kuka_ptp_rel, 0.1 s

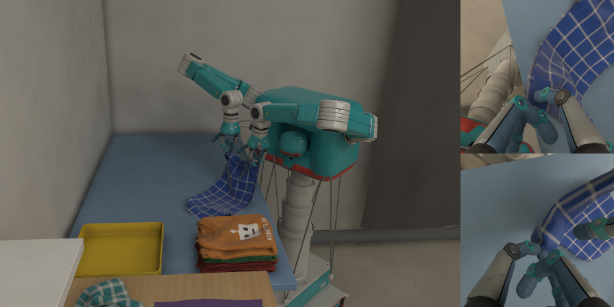R joints 115 60 -93 132 110 -71 92, 322 -150 163, 1 1 -100, 100 -5 1, 0, tips 0 -4 121, -17 0 79, 0 9 123, -98 0 106. L joints 111 34 -84 112 108 -73 -86, 336 3 156, -1 -7 -100, 100 -6 -1, 0, tips 0 3 120, -17 0 79, 0 -10 124, -98 0 106. Torso joints 353. Base. Camera 1446 894 786, -68 -63 -38, -69 72 4

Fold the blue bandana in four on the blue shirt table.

; hold
